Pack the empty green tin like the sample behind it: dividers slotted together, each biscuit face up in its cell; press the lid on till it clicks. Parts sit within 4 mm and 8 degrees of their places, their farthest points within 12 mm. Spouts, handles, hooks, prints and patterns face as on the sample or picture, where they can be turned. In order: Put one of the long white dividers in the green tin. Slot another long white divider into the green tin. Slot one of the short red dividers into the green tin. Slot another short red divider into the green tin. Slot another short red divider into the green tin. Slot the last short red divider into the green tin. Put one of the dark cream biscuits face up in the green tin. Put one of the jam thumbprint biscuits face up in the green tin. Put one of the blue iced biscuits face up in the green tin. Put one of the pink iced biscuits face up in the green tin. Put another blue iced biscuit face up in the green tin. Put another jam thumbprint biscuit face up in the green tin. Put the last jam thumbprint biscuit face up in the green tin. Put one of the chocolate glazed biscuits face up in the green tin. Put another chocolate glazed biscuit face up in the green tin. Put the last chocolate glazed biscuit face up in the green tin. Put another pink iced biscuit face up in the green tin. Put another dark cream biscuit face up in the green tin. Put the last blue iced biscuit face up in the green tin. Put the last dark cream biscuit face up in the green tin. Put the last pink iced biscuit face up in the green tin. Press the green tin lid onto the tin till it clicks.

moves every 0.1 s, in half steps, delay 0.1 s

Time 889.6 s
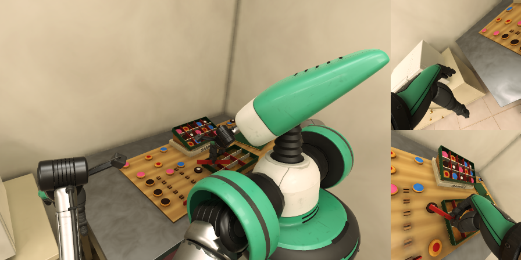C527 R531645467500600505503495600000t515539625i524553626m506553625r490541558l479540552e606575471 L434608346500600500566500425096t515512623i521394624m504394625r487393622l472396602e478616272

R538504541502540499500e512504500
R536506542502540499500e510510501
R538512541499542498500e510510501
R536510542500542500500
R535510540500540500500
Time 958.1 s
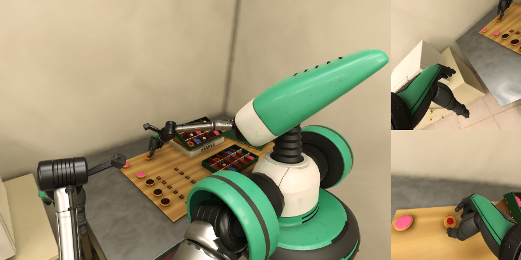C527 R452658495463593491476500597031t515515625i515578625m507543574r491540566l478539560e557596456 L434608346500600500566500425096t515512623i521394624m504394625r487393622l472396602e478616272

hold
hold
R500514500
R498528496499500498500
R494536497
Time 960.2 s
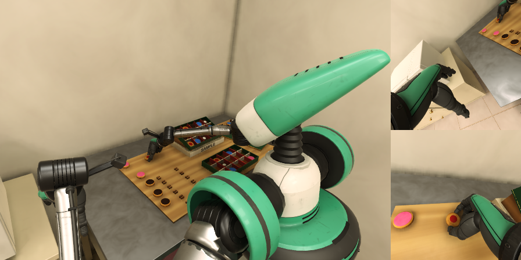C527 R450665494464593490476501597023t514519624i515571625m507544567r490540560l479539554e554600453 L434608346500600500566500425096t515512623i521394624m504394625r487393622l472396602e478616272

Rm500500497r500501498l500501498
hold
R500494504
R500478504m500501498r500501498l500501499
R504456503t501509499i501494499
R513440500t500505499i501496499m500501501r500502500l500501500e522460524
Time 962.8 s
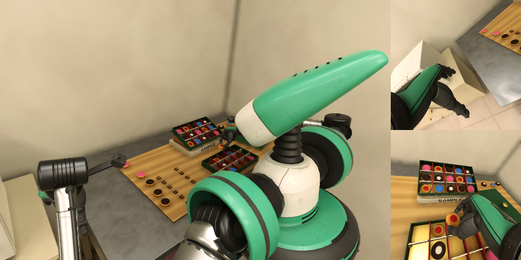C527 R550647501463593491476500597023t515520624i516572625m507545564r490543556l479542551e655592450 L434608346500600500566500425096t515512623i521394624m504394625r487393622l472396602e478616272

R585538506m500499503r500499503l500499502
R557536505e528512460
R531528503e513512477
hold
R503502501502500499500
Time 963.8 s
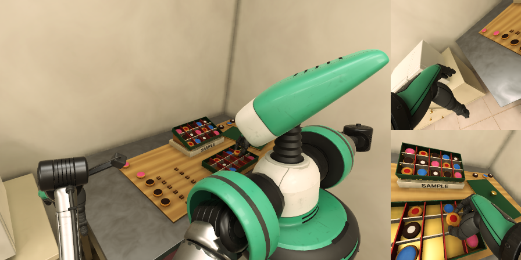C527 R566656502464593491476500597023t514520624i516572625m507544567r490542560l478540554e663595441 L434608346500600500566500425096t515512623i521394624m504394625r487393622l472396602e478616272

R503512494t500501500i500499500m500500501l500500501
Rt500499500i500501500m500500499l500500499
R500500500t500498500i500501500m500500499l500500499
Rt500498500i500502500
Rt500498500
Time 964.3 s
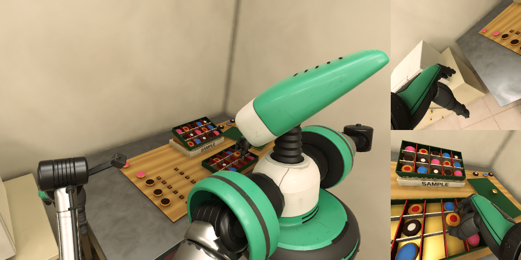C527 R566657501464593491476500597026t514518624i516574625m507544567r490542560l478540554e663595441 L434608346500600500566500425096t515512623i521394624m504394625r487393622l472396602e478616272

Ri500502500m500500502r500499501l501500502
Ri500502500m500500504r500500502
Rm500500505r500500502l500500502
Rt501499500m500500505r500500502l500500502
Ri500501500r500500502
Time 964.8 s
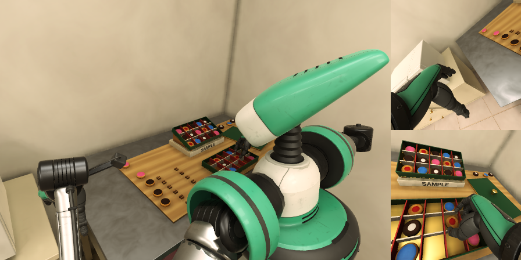C527 R566657501464593491476500597028t514517624i516576625m507543572r490541562l478540556e663595441 L434608346500600500566500425096t515512623i521394624m504394625r487393622l472396602e478616272

Rr500500502l500500502
Rr500500502
hold
R496492497t500499500i500502500r500499501l501500501
R488478491500496500500r500499501
R467468477501490497500t500499500
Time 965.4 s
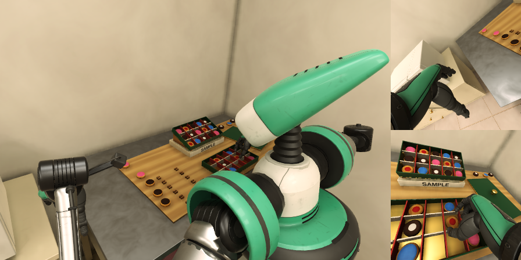C527 R565655500464593491476500597030t515516624i515578625m507543574r490541565l479540559e663595441 L434608346500600500566500425096t515512623i521394624m504394625r487393622l472396602e478616272

R439470456502480492500t500499500l500499501
R417480440503474489500
R407488434504472491500
R406492433504472491500
R406492433504472491500
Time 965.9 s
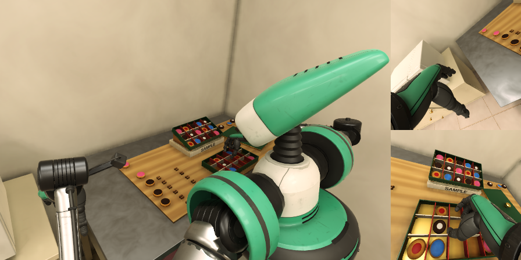C527 R547651487473596487456500590031t515515624i515579625m507543574r490540566l478539560e653592452 L434608346500600500566500425096t515512623i521394624m504394625r487393622l472396602e478616272

R408494432504472491500
R408496432505472493500e415480558
R407498430505472493500e409476554
R406498433507472492500e397476549
R408502432507472492500e390480541
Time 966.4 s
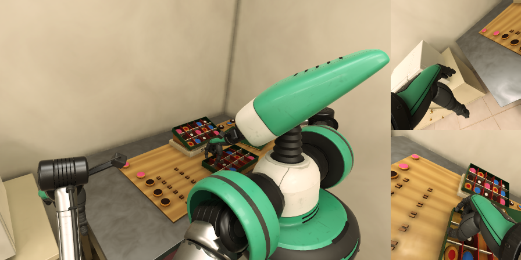C527 R526650471483598486438500578031t515515624i515579625m507543574r490540566l478539560e636588464 L434608346500600500566500425096t515512623i521394624m504394625r487393622l472396602e478616272

R408500432508472493500e390482532
R408502432506472494500e390486524
R407502430506472494500e385488515
R407504430509472495500e385490506
R408506432509472495500e383494495
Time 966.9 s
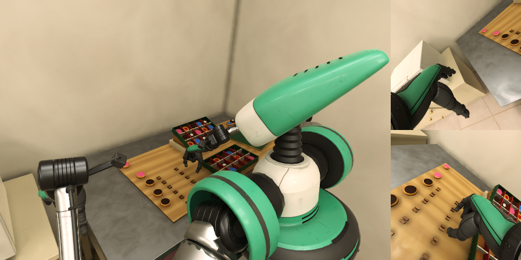C527 R500651452493599490419501559031t515515624i515579625m507543574r490540566l478539560e602583472 L434608346500600500566500425096t515512623i521394624m504394625r487393622l472396602e478616272

R408506432509472495500e389496488
R410510431509472495500e391500480
R412514430510472497500e393506471
R412516434508472498500e399508464
R426520444506476499500e421510468
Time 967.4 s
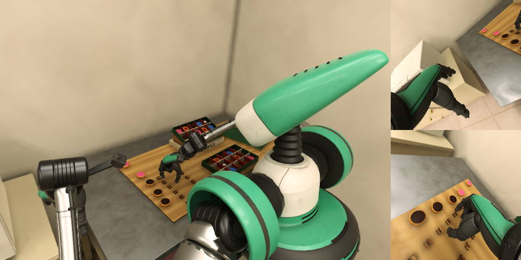C527 R478654435500600497407501537031t515515624i515579625m507543574r490540566l478539560e574583466 L434608346500600500566500425096t515512623i521394624m504394625r487393622l472396602e478616272

R448524460506482499500
R471518480505490502500
R489510492
hold
hold
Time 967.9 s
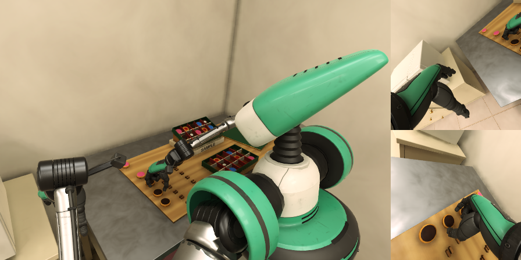C527 R470658430500600500404500529031t515515624i515579625m507543574r490540566l478539560e566585463 L434608346500600500566500425096t515512623i521394624m504394625r487393622l472396602e478616272

hold
hold
R502512499
R504526498499498498500
R504534498
R500532500
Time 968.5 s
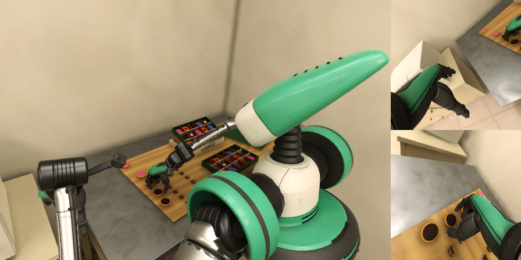C527 R471662430501600500404501528031t515515624i515579625m507543574r490540566l478539560e566588463 L434608346500600500566500425096t515512623i521394624m504394625r487393622l472396602e478616272

R500520500
hold
hold
Rt500503500i499498500
Rt500509500i499492500
Rt500501500i500497500
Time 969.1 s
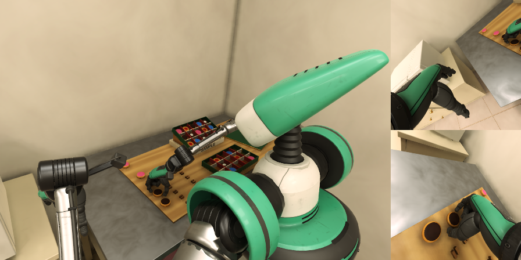C527 R471664430500600500404500528028t515518624i515577625m507543574r490540566l478539560e565589462 L434608346500600500566500425096t515512623i521394624m504394625r487393622l472396602e478616272

Rt500505500i501494500m499500499r500500499l500500499
Rt500508499i501491499m500500497r500500497l501500497
hold
Rt501508499i501491499m500500497r500500497l501501497
Rt501508499m500500497r500500497l501501497
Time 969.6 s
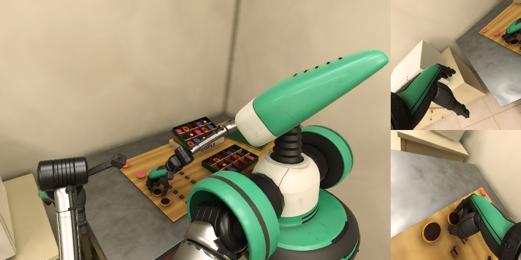C527 R471664430500600500404500528022t515522624i515573625m507543571r490540563l479539556e565589462 L434608346500600500566500425096t515512623i521394624m504394625r487393622l472396602e478616272

R502502499m500500497
Rt501509498i501490498m500500497r500500497l500500498
R502492499500500500500m500500497l500500498
R502474499m500500497r500501497l500500498
R507454505500502500500e512470505
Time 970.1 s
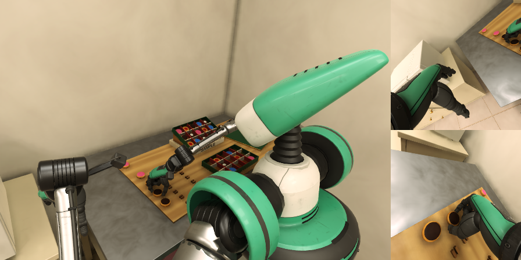C527 R471663430500600500404500528021t515522624i515573625m507544566r490540558l479540553e566588463 L434608346500600500566500425096t515512623i521394624m504394625r487393622l472396602e478616272

R519444515500506500500m500501498l500501499e524462510
R543446529500512500500t500509499m500501498r499501499l500501499e545462519
R571460548500518500500
R590472560500520500500
R596482568500522500500i501491499m500501499r500501499l500501499e598488529
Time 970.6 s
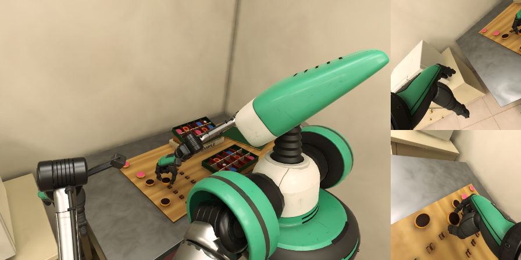C527 R484652438500600500408500539022t515522625i515573625m507544563r490542557l478541552e580581468 L434608346500600500566500424096t515512623i521394624m504394625r487393622l472396602e478616272

R598488567500522500500e604490523
R598494567499522498500e607494517
R598496567499522498500e608502510
R599498569501522497500e610504502
R601502568501522497500e613510493
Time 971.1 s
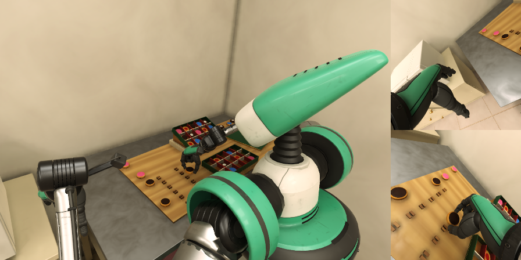C527 R508650455500600500417500555022t515522625i515573626m506545562r490542556l478542551e607581472 L434608346500600500566500425096t515512623i521394624m504394625r487393622l472396602e478616272

R599502569500522500500e610512484
R598510567499522498500e604518478
R594514565499522498500e603526471
R581518556502518499500e584520470
R560524540502514499500
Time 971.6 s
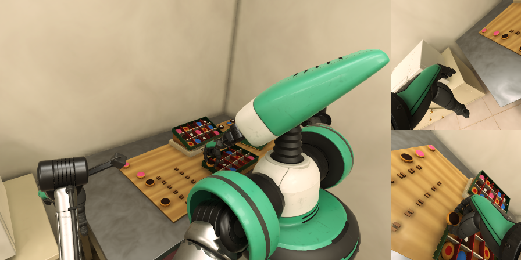C527 R532652471500600500428500570022t515522625i515573626m506545562r490542556l478542551e633585466 L434608346500600500566500424096t515512623i521394624m504394625r487393622l472396602e478616272

R533518523
R514510508499504498500
hold
R500500500
hold
hold
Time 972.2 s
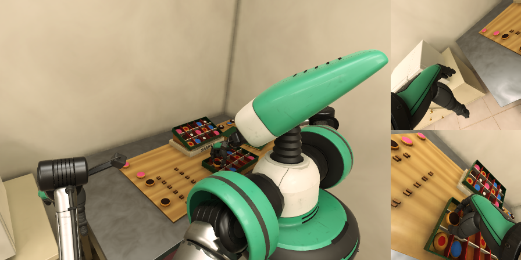C527 R536655474500600499431501572022t515522625i515573626m506545562r490542556l478542551e637587464 L434608346500600500566500425096t515512623i521394624m504394625r487393622l472396602e478616272

R503506496
R504512495t501507499i501493499r500501500
R504512495t500502500i500498500r500501500
Rt500499500i500501500r500499500
Rt500499500i500501500r500499500
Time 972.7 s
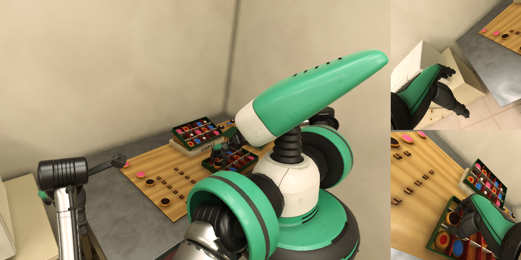C527 R537657473500600500431501572023t515521625i515573626m506545562r490543556l478542551e637587464 L434608346500600500566500425096t515512623i521394624m504394625r487393622l472396602e478616272

Rt500498500i500502500
Rt500498500i500502500
Rt500496500i500504500
Ri500502500m500499504r500500503l500499503
Rm500499506r500499503
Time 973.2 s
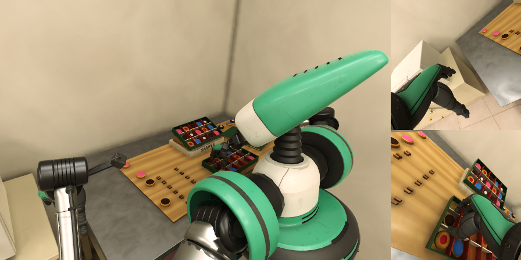C527 R537657473500600500431501572029t515517625i515578626m507545563r490542557l478542551e637587464 L434608346500600500566500425096t515512623i521394624m504394625r487393622l472396602e478616272

Rm500500506r500499507l501498506
Rm500500506l500499503
Rm500499505
Rm500499504r500500502l500500502
Rr500500502
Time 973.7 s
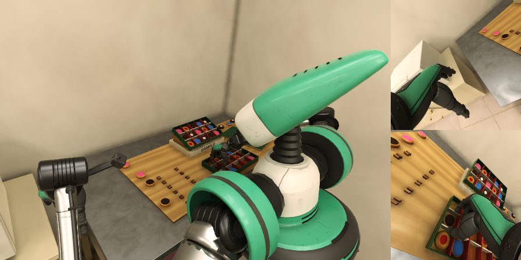C527 R537657473500600500431501572029t515516625i515578626m506544573r490541564l478540557e637587464 L434608346500600500566500425096t515512623i521394624m504394625r487393622l472396602e478616272

Rm500500502
Rr500500502l501500501
R498492496t500499500i500501500
R493476492l500500501
R475468475l500499501
R451470452
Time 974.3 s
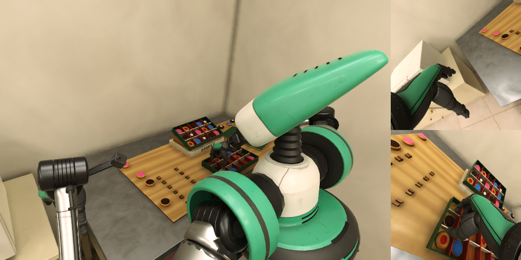C527 R535653471500600500431500572031t515516625i515578626m506544575r490541566l478539559e635586465 L434608346500600500566500425096t515512623i521394624m504394625r487393622l472396602e478616272

R431480433
R423488426e395474532
R421494422e382476526
R421496422e376480515
R423500421e379490507
